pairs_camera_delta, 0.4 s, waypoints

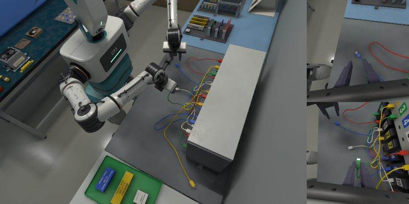R 98 -65 958, 37 22 90, 74 53 -42, 16. L 145 -280 1143, 18 19 97, 98 9 -20, 38. Base. Camera 968, -13 -51 -85

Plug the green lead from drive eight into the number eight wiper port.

R: position x=+11 y=+16 z=-27 rotation rx=+3.2 ry=+13.2 rz=+21.0 grip=-16 | L: position x=+0 y=+0 z=+0 | base forward=+0 left=+0 turn_left=+0.0
